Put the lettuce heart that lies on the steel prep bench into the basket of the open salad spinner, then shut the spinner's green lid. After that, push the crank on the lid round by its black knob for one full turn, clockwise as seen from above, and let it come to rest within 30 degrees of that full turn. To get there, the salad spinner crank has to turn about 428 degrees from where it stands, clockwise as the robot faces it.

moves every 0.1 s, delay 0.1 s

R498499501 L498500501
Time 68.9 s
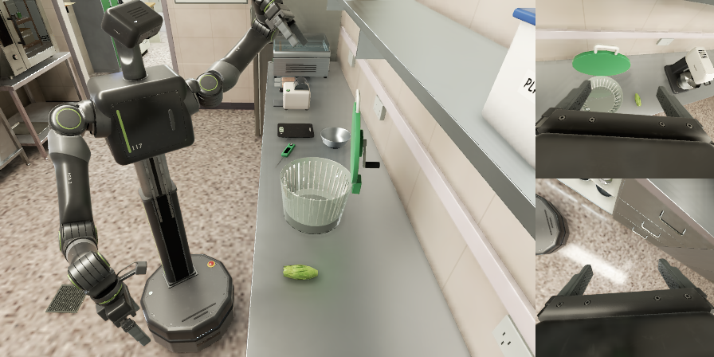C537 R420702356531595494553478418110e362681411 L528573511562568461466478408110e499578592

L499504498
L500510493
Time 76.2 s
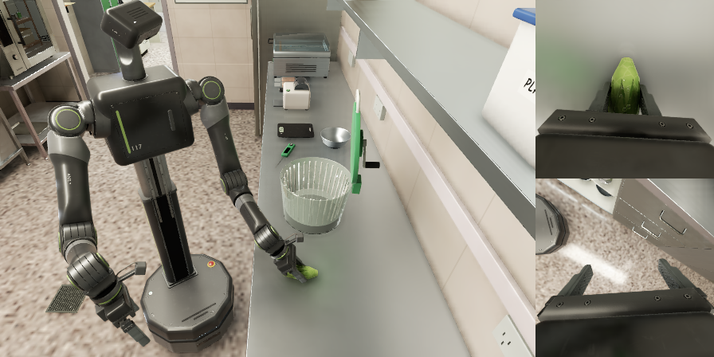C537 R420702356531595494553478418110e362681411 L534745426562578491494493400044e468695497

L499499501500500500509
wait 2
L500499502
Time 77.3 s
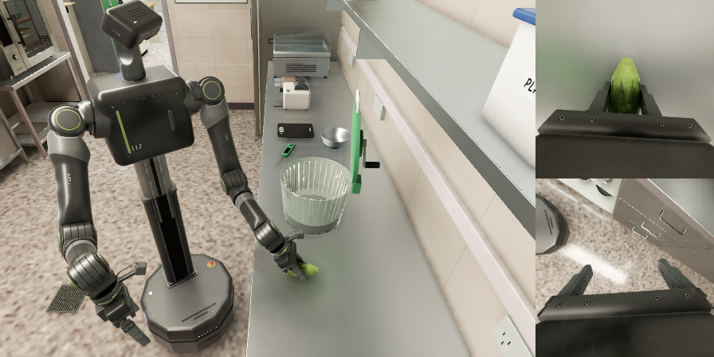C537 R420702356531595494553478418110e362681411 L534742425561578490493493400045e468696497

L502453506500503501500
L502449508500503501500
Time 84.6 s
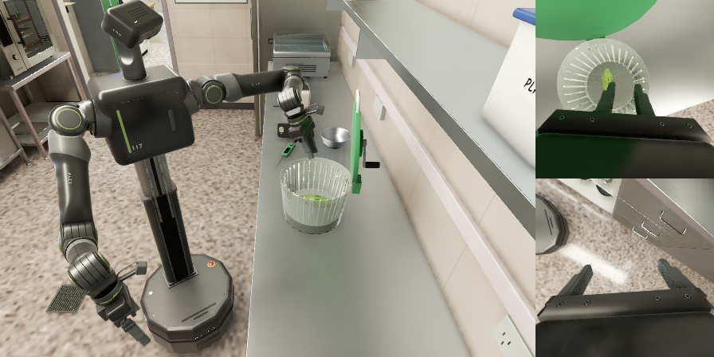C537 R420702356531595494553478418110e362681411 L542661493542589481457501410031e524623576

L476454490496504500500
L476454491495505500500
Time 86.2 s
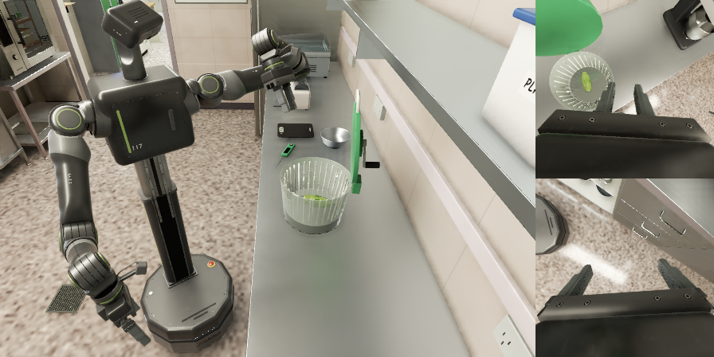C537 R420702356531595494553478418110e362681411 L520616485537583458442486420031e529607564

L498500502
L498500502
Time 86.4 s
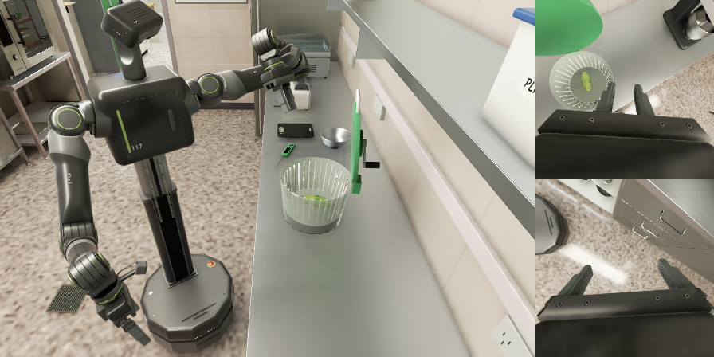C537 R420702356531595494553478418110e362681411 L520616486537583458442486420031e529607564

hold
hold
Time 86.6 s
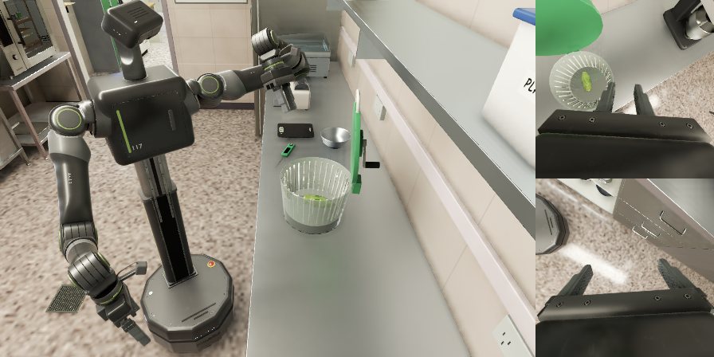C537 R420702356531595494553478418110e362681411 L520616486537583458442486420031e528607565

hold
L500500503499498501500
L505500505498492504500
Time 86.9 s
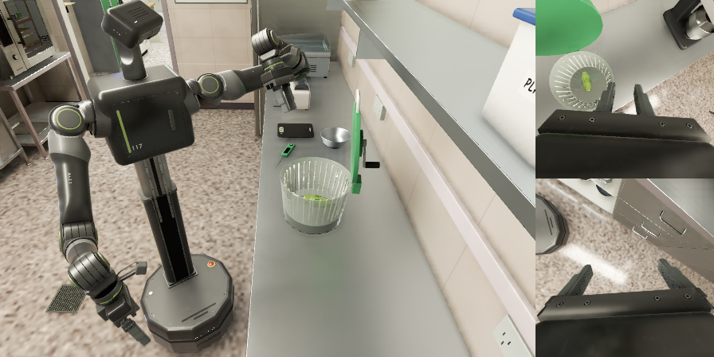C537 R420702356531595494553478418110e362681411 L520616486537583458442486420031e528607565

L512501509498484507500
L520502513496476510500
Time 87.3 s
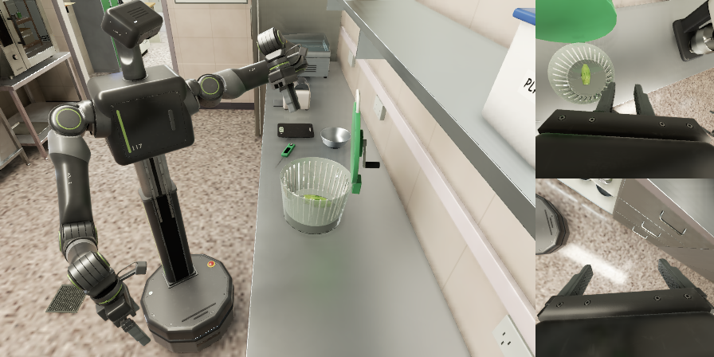C537 R420702356531595494553478418110e362681411 L524617487537585462458479412031e525602571

L536497523492457510500e480468517
L539493524491454507500e477462512
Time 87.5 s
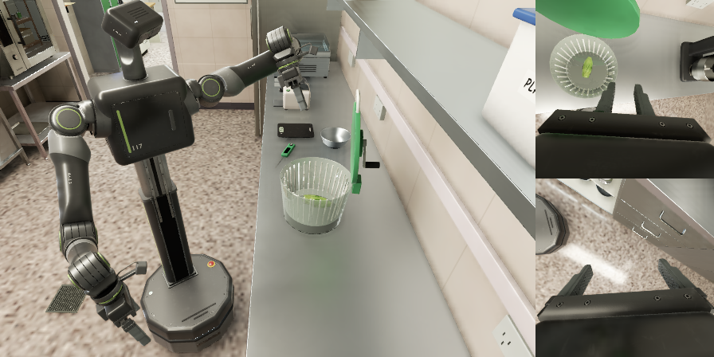C537 R420702356531595494553478418110e362681411 L533617492538587470494470405031e520595576

L540489524490453504500e474457505
L540486522489454500500
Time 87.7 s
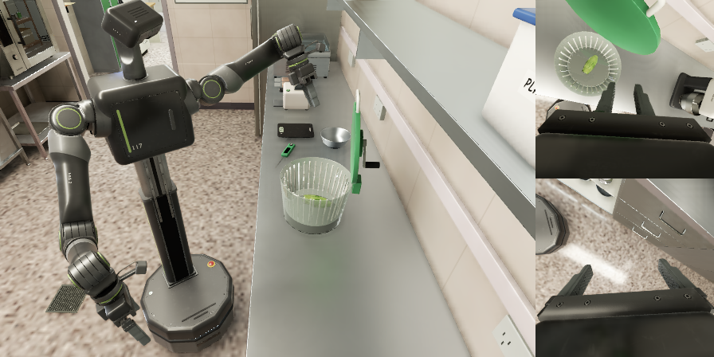C537 R420702356531595494553478418110e362680411 L542616497542588479529465411031e515587579

L538482519489456496500
L533479515489461493500
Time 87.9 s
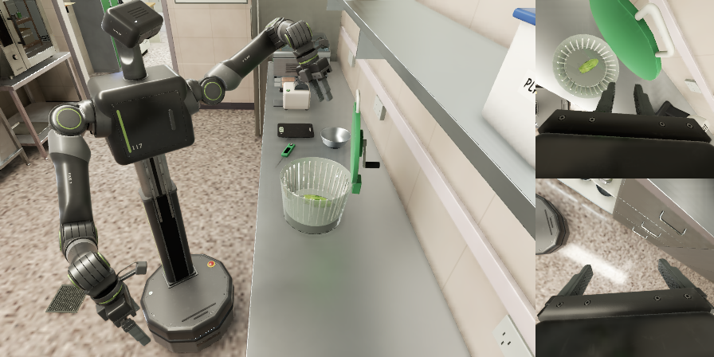C537 R420702356531595494553478418110e362681411 L552613501547587487558459430031e510578579

L528478509490468492500
L523480505492475492500
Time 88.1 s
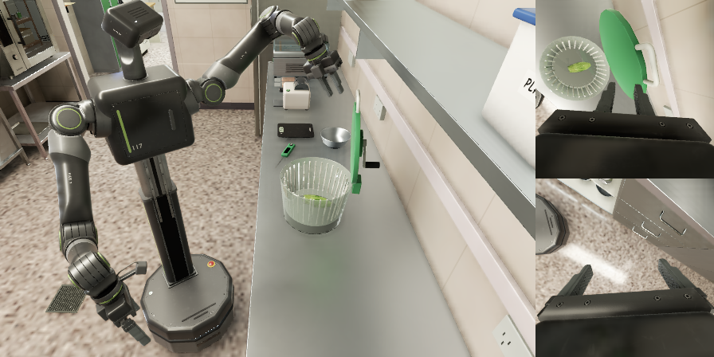C537 R420702356531595494553478418110e362681411 L558610504552585494571453448031e505568576

L517483502493481492500
L511488501495487494500
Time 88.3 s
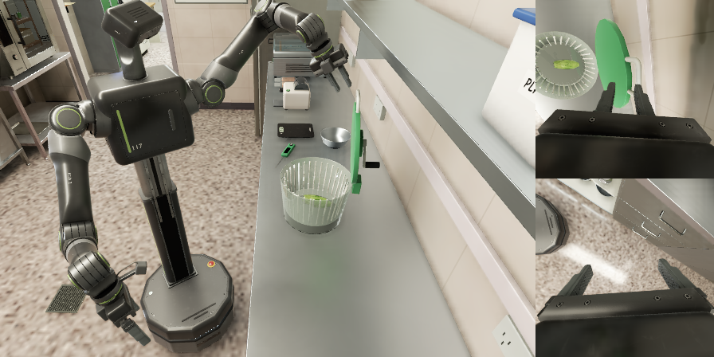C537 R420702356531595494553478418110e362681411 L566604505558581501578444473031e501561571

L505493501497493497500
hold
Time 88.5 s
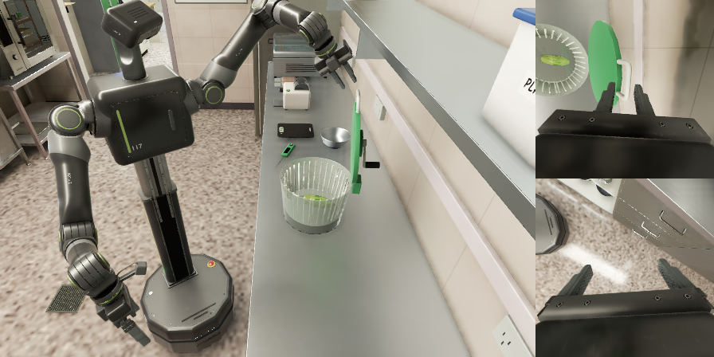C537 R420702356531595494553478418110e362681411 L569602505562578505578440484031e499558568

hold
hold
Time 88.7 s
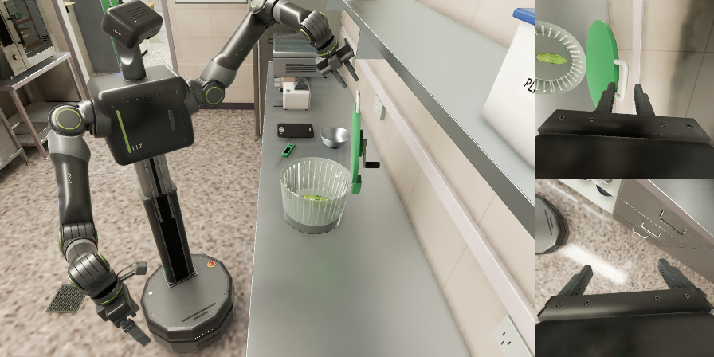C537 R420702356531595494553478418110e362681411 L569601505562578505578439486031e499557567

hold
L497499500
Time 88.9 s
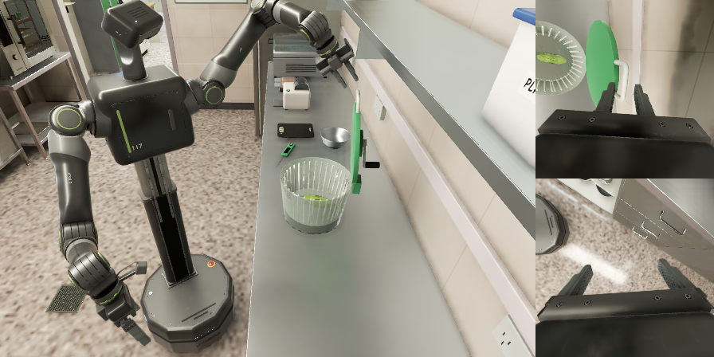C537 R420702356531595494553478418110e362681411 L569601505562578505578439486031e499557567

hold
hold
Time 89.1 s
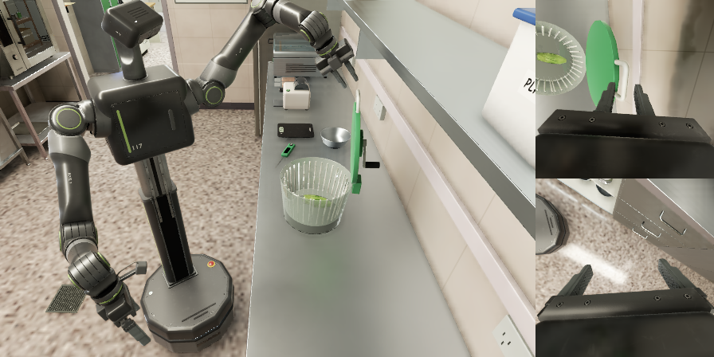C537 R420702356531595494553478418110e362681411 L569601505562578505578439486031e499557567

L497499501
hold
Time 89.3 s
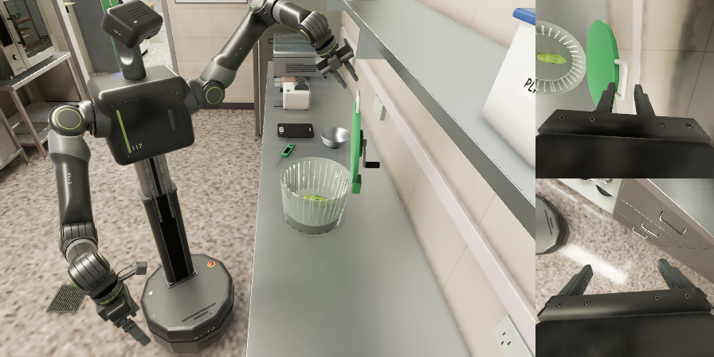C537 R420702356531595494553478418110e362681411 L569601505562578505578439486031e499557567

hold
L503504502500500499500
L508510503501500499500
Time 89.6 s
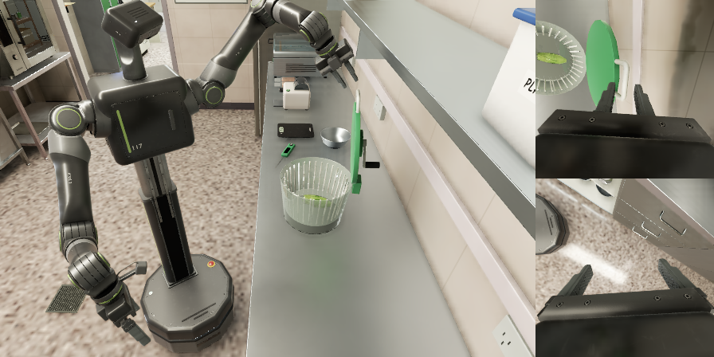C537 R420702356531595494553478418110e362681411 L569601505563578505578439486031e499557567

L511514503
L512515503
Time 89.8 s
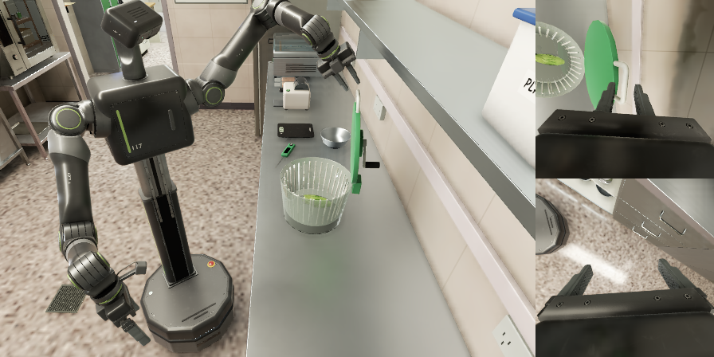C537 R420702356531595494553478418110e362681411 L571604505563578505577438485031e500558567

L510514503
L508512502500500499494
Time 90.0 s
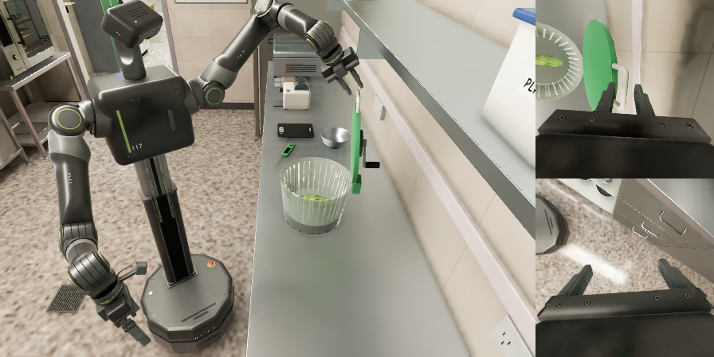C537 R420702356531595494553478418110e362681411 L574607505563578506577438485031e502560566

L506510502
L504507502
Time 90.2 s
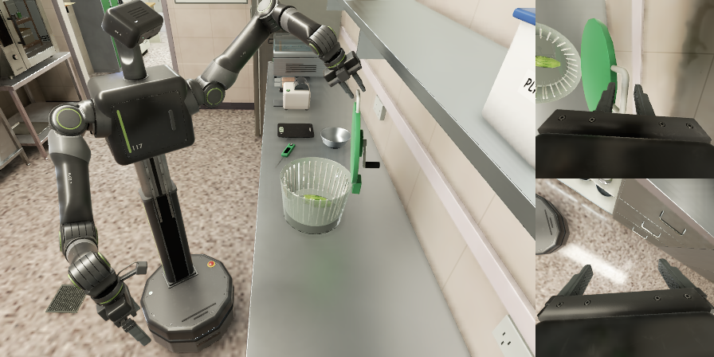C537 R421702356531595494553478418110e362681411 L577610505563577506577438485031e504561566

L501504502
L499500502500500500494
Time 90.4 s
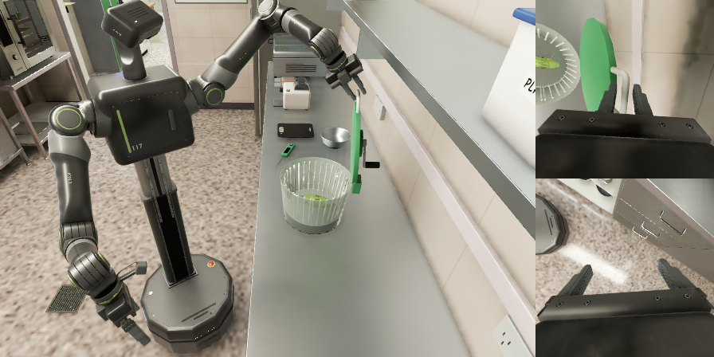C537 R420702356531595494553478418110e362681411 L578612506563577506577438485027e505562565

hold
L497499501500500500494
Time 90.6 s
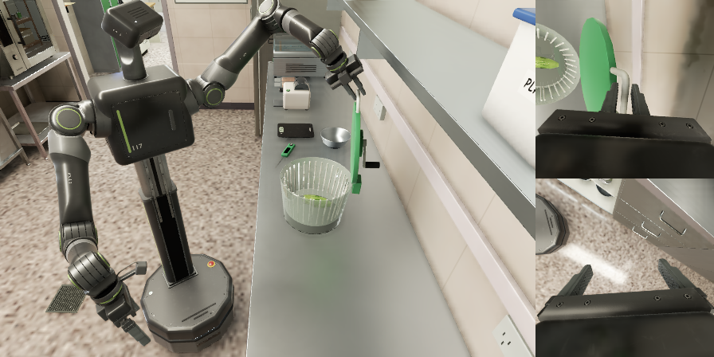C537 R420702356531595494553478418110e362681411 L579613506563577506577438485021e505562565

L497499501
L497499501500500500495
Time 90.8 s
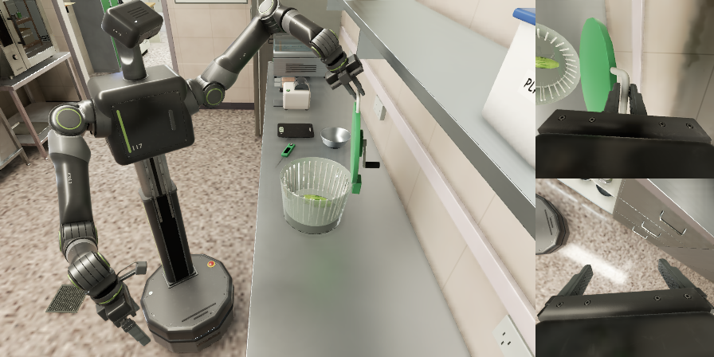C537 R420702356531595494553478418110e362681411 L579613506563577506577438485015e505562565

hold
L497499501500500500496
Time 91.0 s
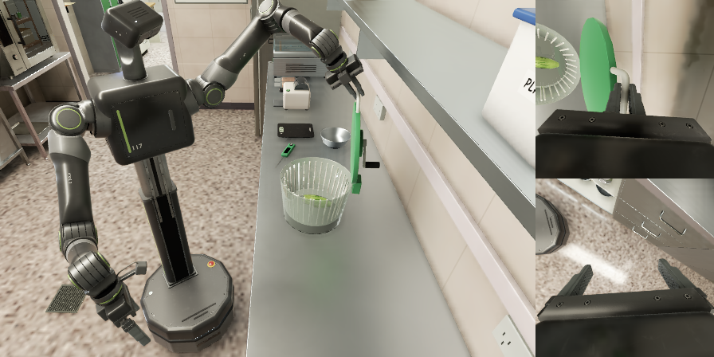C537 R420702356531595494553478418110e362681411 L579613506563577506577438485012e505562565

hold
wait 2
L492502502500500501500
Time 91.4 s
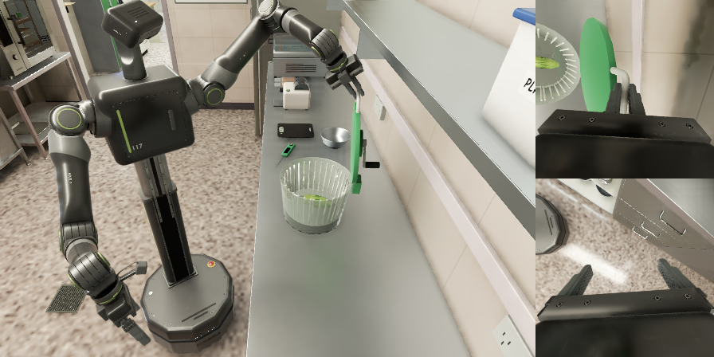C537 R420702356531595494553478418110e362681411 L579613506563577506577438485011e505562565

L485505504501499503500
L476508506503499506500
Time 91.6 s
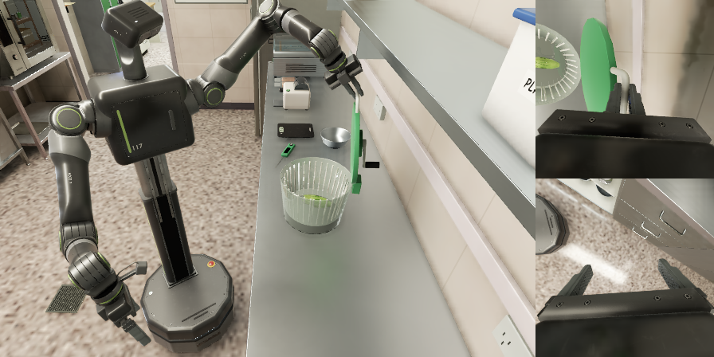C537 R420702356531595494553478418110e362681411 L577613506563577506577438485012e505562566

L468512507504498508500
L462517508505498511500
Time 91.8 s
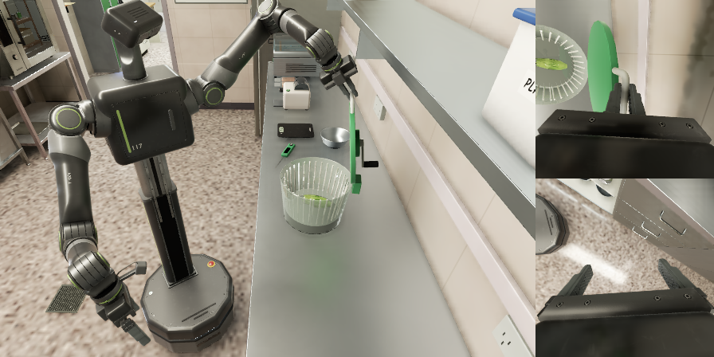C537 R420702356531595494553478418110e362681411 L572614507560580509580442484012e505563567

L457521509505498513500
L456525509506498513500
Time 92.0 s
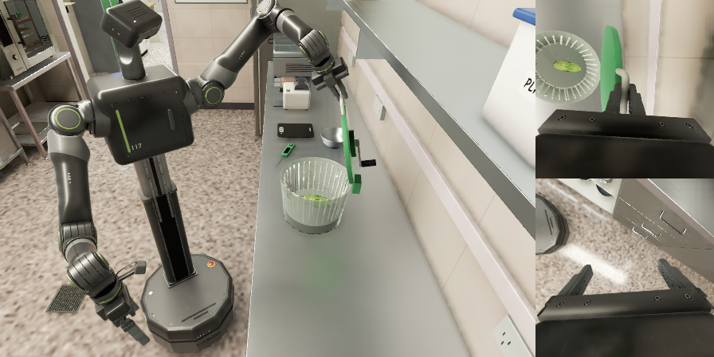C537 R420702356531595494553478418110e362681411 L566616508556582511583446484012e504563568

L457527509506498513500
L457530509506499514500
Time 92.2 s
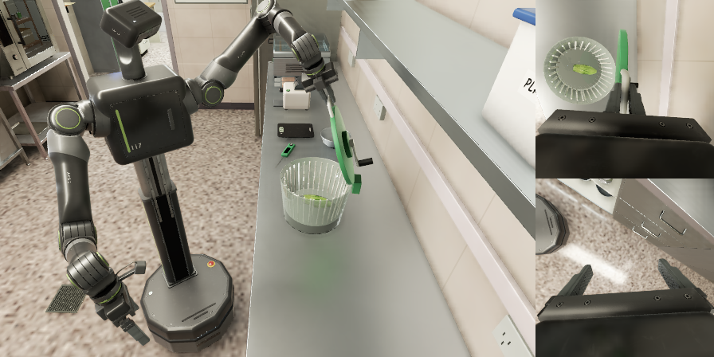C537 R420702356531595494553478418110e362681411 L554621511546587517588456483012e504564570

L458532509506500514500
L461534508505500513500
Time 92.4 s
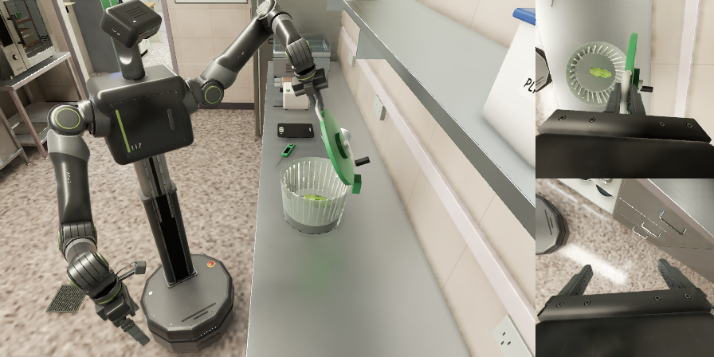C537 R420702356531595494553478418110e362680411 L544627513538590521592466483012e505564570

L463535507505500513500
L464537507504501513500
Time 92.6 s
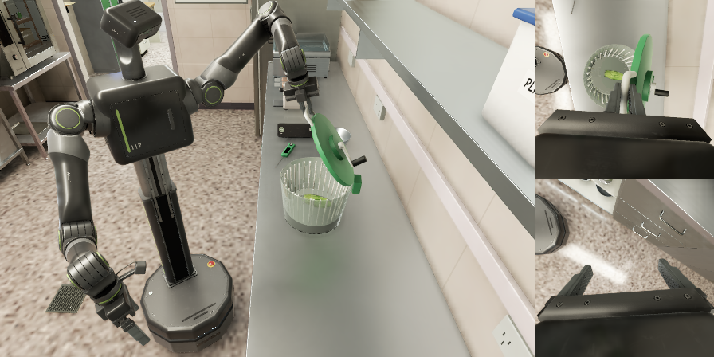C537 R420702356531595494553478418110e362680411 L536634514529592524595474482012e506566571

L466539507503501513500
L469540507502501512500
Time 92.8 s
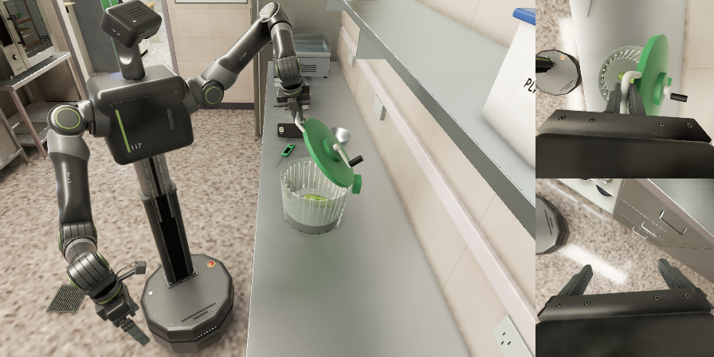C537 R420702356531595494552478418110e362680411 L528642516520594527597484482012e507567570

L471540506501501512500
L473542505500501512500
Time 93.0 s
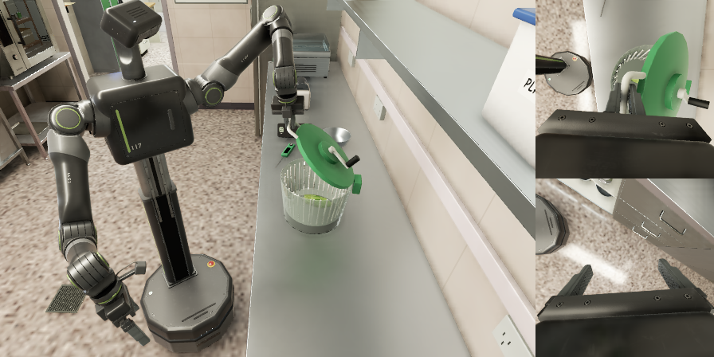C537 R420702356531595494553478418110e362680411 L521650517512595528598493482012e509569569

L476543504498501511500
L479543503496501509500
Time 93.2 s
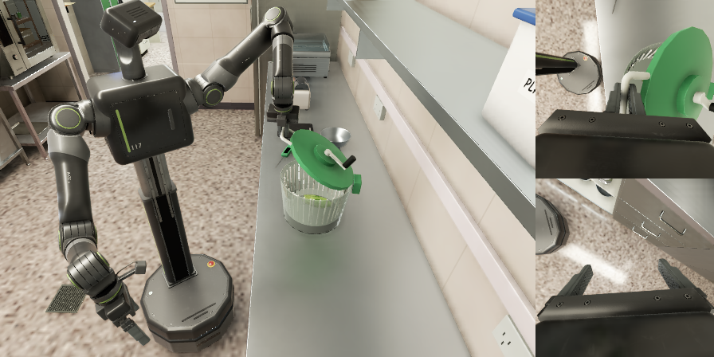C537 R420702356531595494553478418110e362680411 L516657518506596528598499482012e511570567

L482544503494501509500
L485545503493500508500
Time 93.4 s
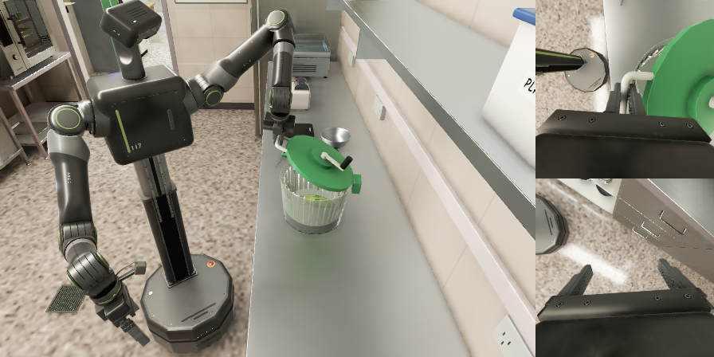C537 R420702356531595494552478418110e362680411 L510668519498597525598507482012e513572565

L489545503491500507500
L492543502490500505500
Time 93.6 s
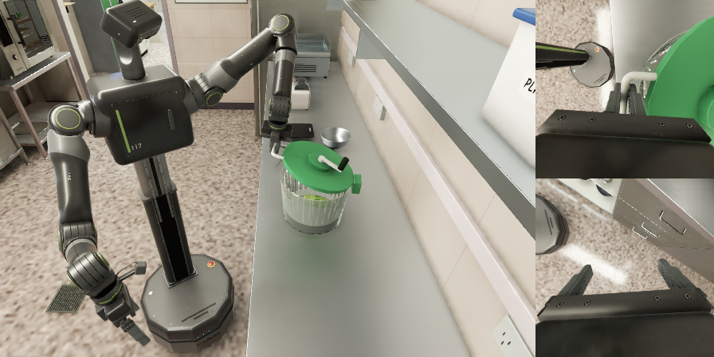C537 R420702356531595494553478418110e362681411 L508676519493598521598511482012e516575563

L496541501489499504500
R500499501 L499534501490499503500
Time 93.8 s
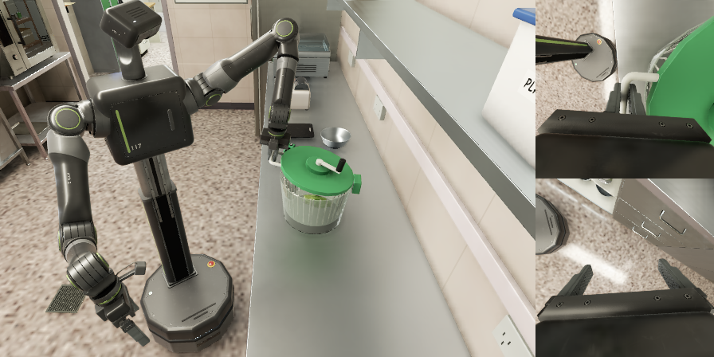C537 R420702356531595494552478418110e362681411 L505688519488599512597514482012e518578561

L501527501491499501500
L502519501493500500500
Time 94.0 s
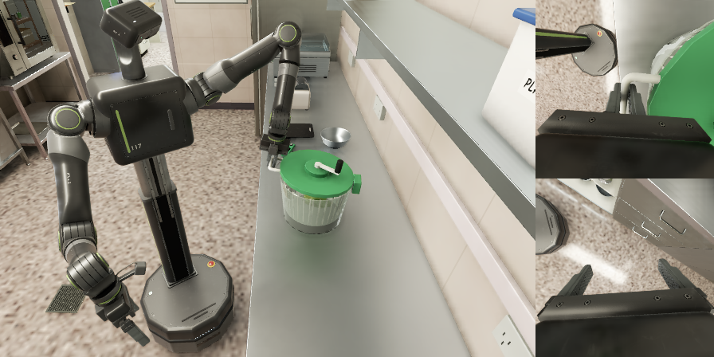C537 R420702356531595494553478418110e362681411 L504695519485599505597516482012e520579557

L502512501495500500500
L502507500496500500500
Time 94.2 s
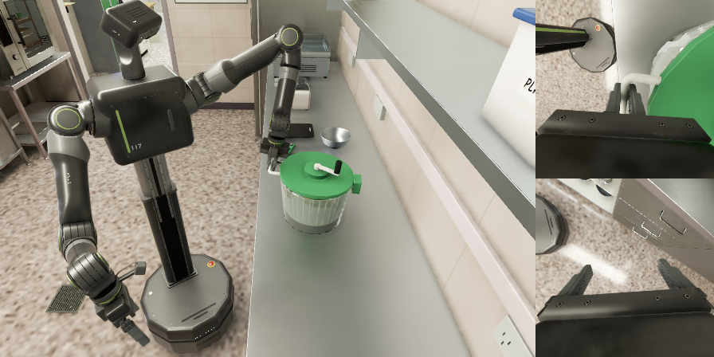C537 R420702356531595494553478418110e362681411 L504698519485599501597515482012e521581555

L502506500497500500500
L503505501497500500500
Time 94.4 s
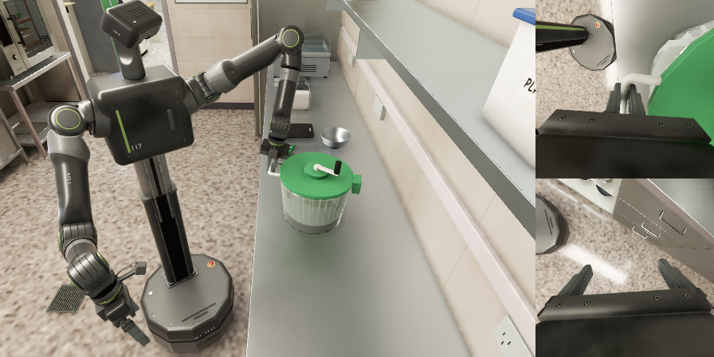C537 R420702356531595494553478418110e362681411 L504700519484599499597515482012e522581554

L503505501497500499500
L503505501
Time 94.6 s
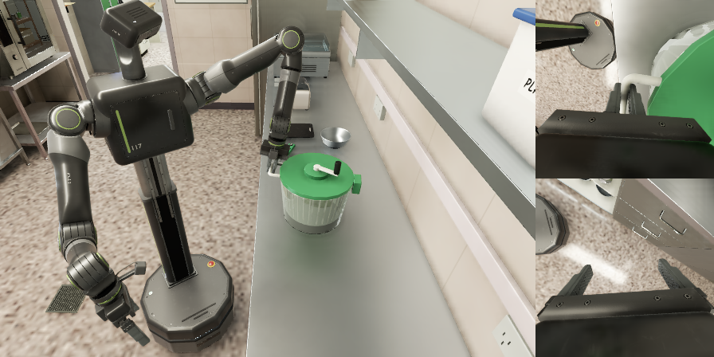C537 R420702356531595494553478418110e362681411 L504701519484599498597515482012e522581553

L502505501
L502503500499501500500
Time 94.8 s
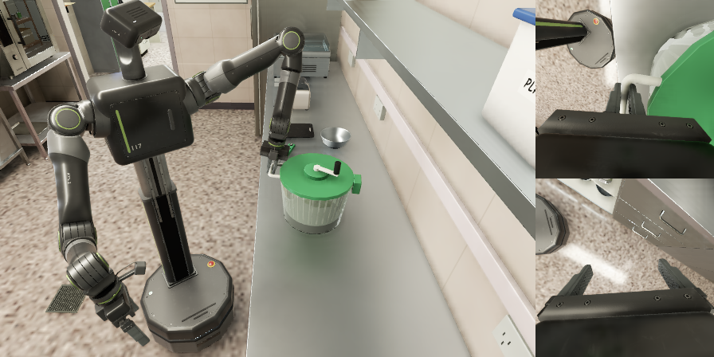C537 R420702356531595494552478418110e362681411 L504702519484599496597515482012e522582551

hold
L502502501
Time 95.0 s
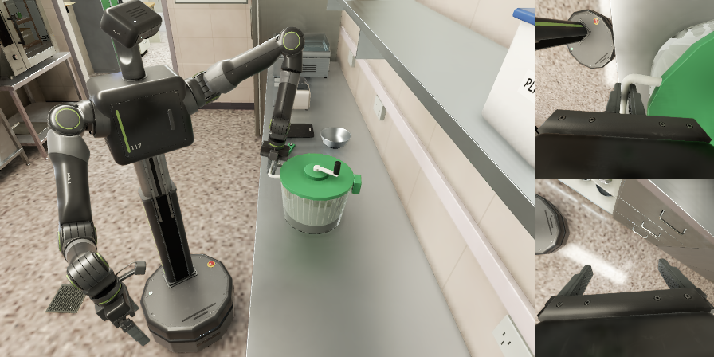C537 R420702356531595494553478418110e362681411 L504702519484599496597515482012e522582550

hold
L502502501499501500514
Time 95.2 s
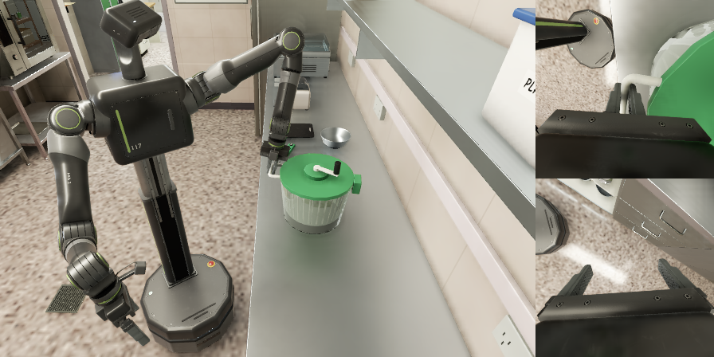C537 R420702356531595494553478418110e362681411 L504702519484599496597515482012e522582550

L500500501
L498499501499501499519
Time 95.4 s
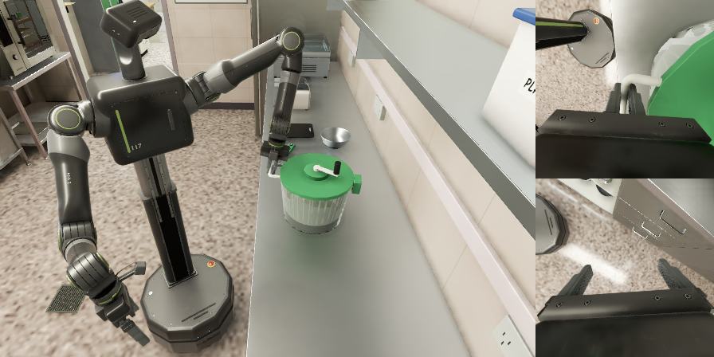C537 R420702356531595494553478418110e362681411 L504702519484599496597515482012e522582550

R500499501
hold
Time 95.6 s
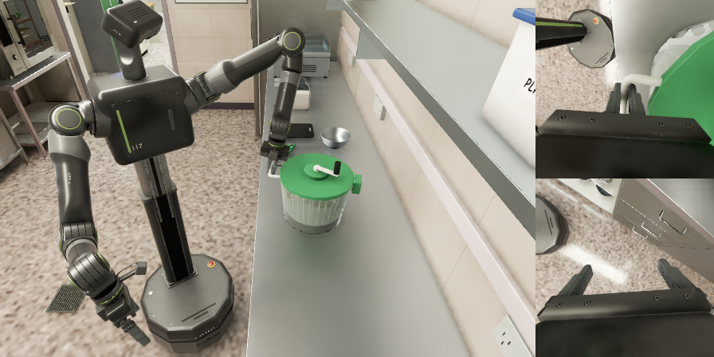C537 R420702356531595494553478418110e362681411 L504702519484599496597515482019e522582551

hold
L497497501
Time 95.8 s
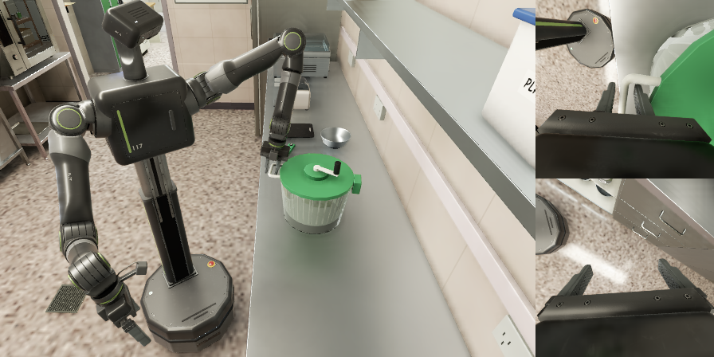C537 R420702356531595494553478418110e362681411 L504702519484599496597515481031e522582552

L499490501501500499500
L502483500
